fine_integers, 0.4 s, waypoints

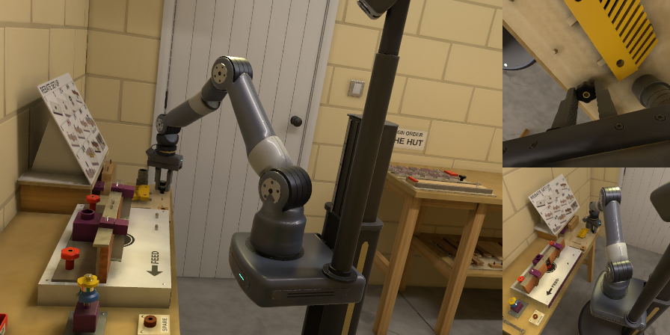R 313 -456 24, 0 0 -100, 89 -45 0, 27. Base. Camera 540 1042 542, -33 -91 -26, -94 30 15
31344,-45578,2375,-26714,-16456,39,2678,0,0,0

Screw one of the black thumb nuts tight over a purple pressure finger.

31291,-45458,3725,-26727,-16429,-76,1878,7,37,0
